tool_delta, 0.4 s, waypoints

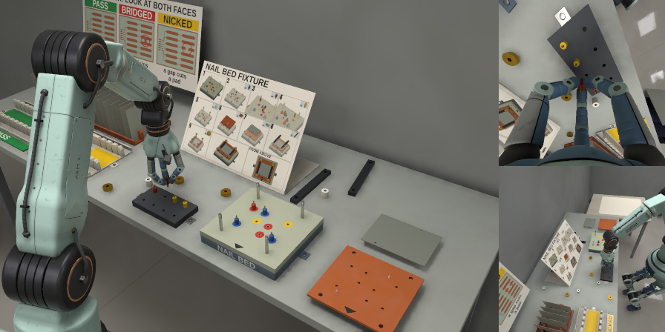R -254 764 1075, 1 100 0, -98 1 18, 7, tips 0 -12 146, 10 6 146, -10 6 146. Base. Camera 853, -2 56 83, 100 4 0

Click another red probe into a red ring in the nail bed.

R541414485500500500493t500507496i492494495m509495495
